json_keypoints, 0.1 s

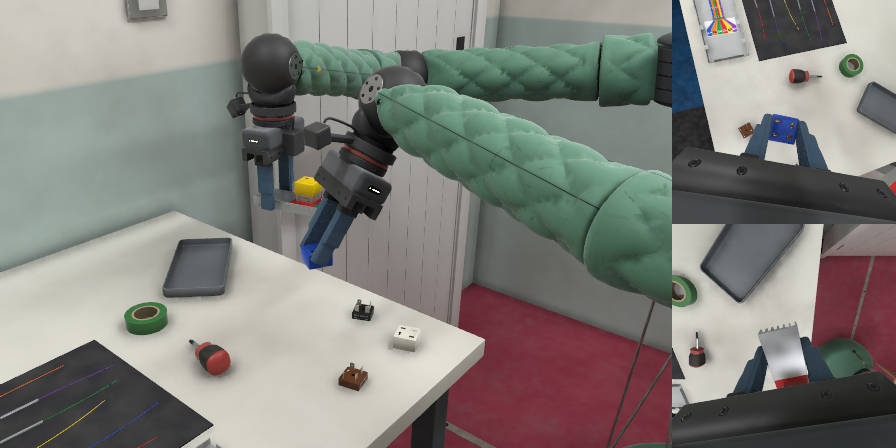R 857 -186 155, 0 0 -100, -64 -77 0, 44. L 836 35 166, 50 8 -86, 16 -99 0, 31. Camera 963 734 516, -20 -89 -41, -98 22 0
{"right": {"points": [857.1, -185.5, 275.3, 877.7, -161.1, 155.3, 836.9, -210.0, 155.3]}, "left": {"points": [775.4, 25.1, 269.4, 839.7, 9.9, 165.9, 831.3, 60.7, 166.1]}}

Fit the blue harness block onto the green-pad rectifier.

{"right": {"points": [857.4, -185.6, 275.9, 874.5, -164.9, 156.0, 840.1, -206.0, 155.9]}, "left": {"points": [760.2, 9.2, 287.5, 820.8, -11.8, 184.0, 821.0, 29.7, 184.0]}}
